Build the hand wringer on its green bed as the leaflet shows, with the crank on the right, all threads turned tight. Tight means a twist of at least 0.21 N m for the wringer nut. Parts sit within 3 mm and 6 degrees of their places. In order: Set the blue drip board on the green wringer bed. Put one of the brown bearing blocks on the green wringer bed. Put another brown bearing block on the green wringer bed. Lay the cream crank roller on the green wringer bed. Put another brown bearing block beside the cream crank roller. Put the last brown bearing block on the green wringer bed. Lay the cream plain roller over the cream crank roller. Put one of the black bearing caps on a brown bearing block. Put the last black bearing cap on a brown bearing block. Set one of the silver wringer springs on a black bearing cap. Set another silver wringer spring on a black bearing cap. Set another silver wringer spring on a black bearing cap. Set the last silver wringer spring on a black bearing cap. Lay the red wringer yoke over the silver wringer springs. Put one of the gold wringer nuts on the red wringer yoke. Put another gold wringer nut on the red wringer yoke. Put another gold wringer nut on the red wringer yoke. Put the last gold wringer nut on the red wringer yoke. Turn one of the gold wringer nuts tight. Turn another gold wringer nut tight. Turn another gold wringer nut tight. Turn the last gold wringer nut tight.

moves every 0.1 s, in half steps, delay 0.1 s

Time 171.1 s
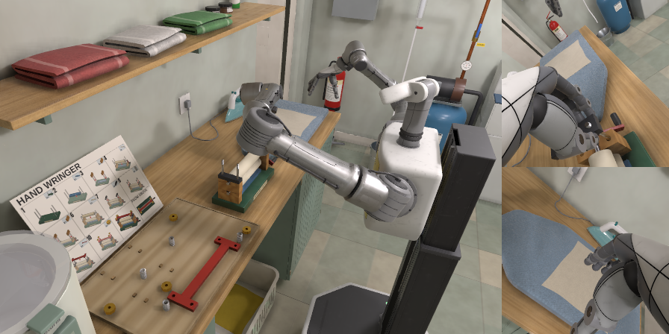C533 R585659657500600500406500535104t509490633i525612635m507613635r489613631e678663646 L516672579501600500458500409020t515468634i525432635m506432635r489454560e506612470

Lt501474491
Lt501474491
Lt501474491
Lt501474491
L501502497t500474491
L501514497t500474491
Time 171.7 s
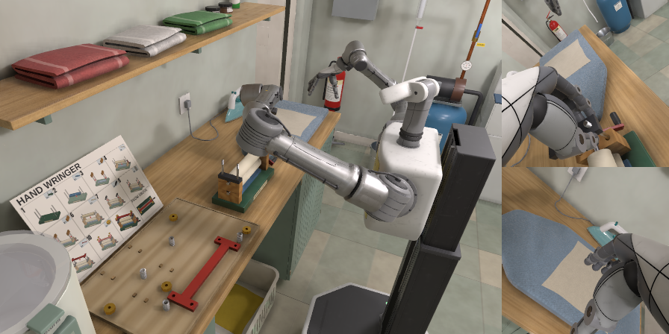C533 R585659657500600500406500535104t509490633i525612635m507613635r489613631e678663646 L516673579500600500458500409020t515468634i525432635m506432635r489454560e506613470

L501532497t500474491m500511496
L501550497t500474491e493522508
L501556497t500475491e494522510
L503544496t500475491m499512495e494520510
L503528496t500475491e495516507
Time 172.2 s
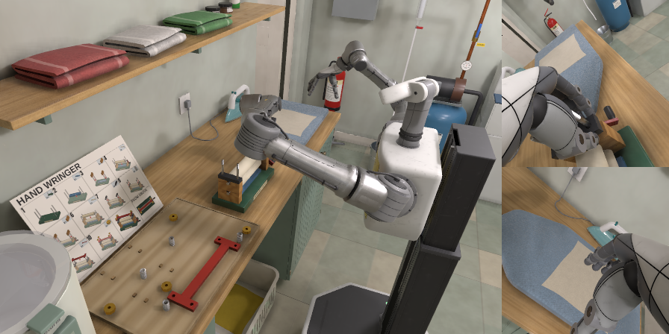C533 R584659657500600500406500535104t509490633i525612635m507613635r489613631e677663646 L516683579501600500458500409020t515468634i525432635m507432635r489454560e505616471

Lt500475491e498508505
L503502496t500475491
Lt500474491
Lt500474491
L501500497t500480494i499511497m500509497
Lt500493498i500504499m500503499
L501500497500502500500t500501500i500499500m500499500
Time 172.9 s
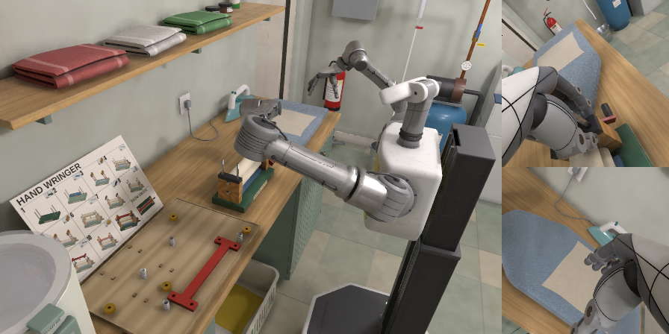C533 R585659657500600500406500535104t509490633i525612635m507613635r489613631e677663646 L516686579501600500458500409020t515469634i526432636m507432635r489454560e504618471

hold
L501496497500500500500i499499500m500499500
L501480497t500501500i500499500m500499500
L503456496t500502500i500497500m500497500
L503426496t499506500i500493500m500494500r500501503e511470499
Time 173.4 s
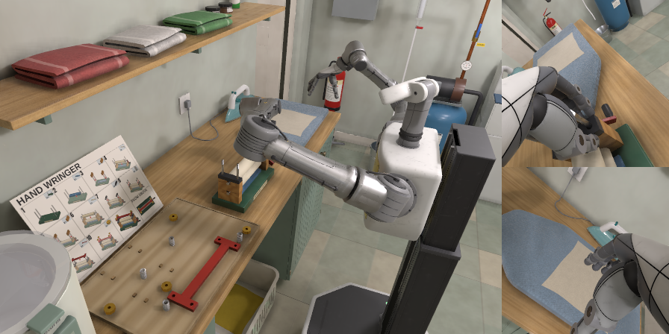C533 R584659657500600500406500535104t509490633i525612635m507613635r489613631e677663646 L516684579501600500458500409025t515471634i525430636m507429635r489454560e504618471

L498406492500498500500t499504500i500494500r500501506e513462495
L485402476500494500500i500497500r500501506e511462478
L471412454500492500500r500501506e507468458
L456434433502490499500r500501505e501480438
L446454418502490499500r500501504e498490427
